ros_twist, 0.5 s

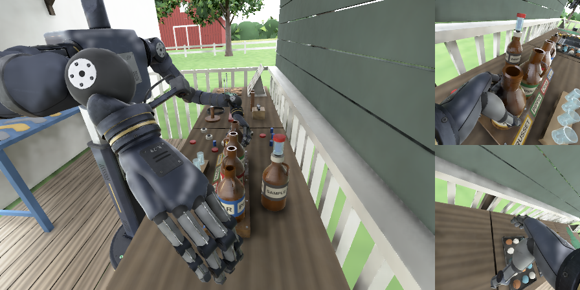R 632 -440 347, 0 0 -100, 95 -30 0, 96, tips 15 -26 115, 21 120 115, 4 120 116, -13 121 113, -28 116 93. L 470 210 135, -22 -65 -73, -95 32 0, 84, tips 14 2 125, 20 -96 125, 3 -97 126, -13 -95 122, -27 -93 108. Base. Camera 753 -597 583, -37 80 -48, 92 39 -6

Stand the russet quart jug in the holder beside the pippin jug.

right_twist: {linear: {x: 0.000, y: 0.000, z: 0.000}, angular: {x: 0.00, y: 0.00, z: 0.00}}
right_gripper: {position: 0.096}
right_thumb: {thumb_x: 0.000, thumb_y: 0.000, thumb_z: 0.000}
right_index: {index_x: 0.000, index_y: 0.000, index_z: 0.000}
right_middle: {middle_x: 0.000, middle_y: 0.000, middle_z: 0.000}
right_ring: {ring_x: 0.000, ring_y: 0.000, ring_z: 0.000}
right_little: {little_x: 0.000, little_y: 0.000, little_z: 0.000}
left_twist: {linear: {x: -0.002, y: -0.002, z: -0.006}, angular: {x: 0.00, y: 0.00, z: 0.00}}
left_gripper: {position: 0.089}
left_thumb: {thumb_x: -0.005, thumb_y: 0.105, thumb_z: 0.003}
left_index: {index_x: 0.000, index_y: -0.064, index_z: 0.000}
left_middle: {middle_x: -0.002, middle_y: -0.041, middle_z: 0.002}
left_ring: {ring_x: -0.003, ring_y: -0.029, ring_z: -0.001}
left_little: {little_x: 0.000, little_y: -0.006, little_z: -0.002}
cmd_vel: {linear: {x: 0.000, y: 0.000}, angular: {z: 0.000}}
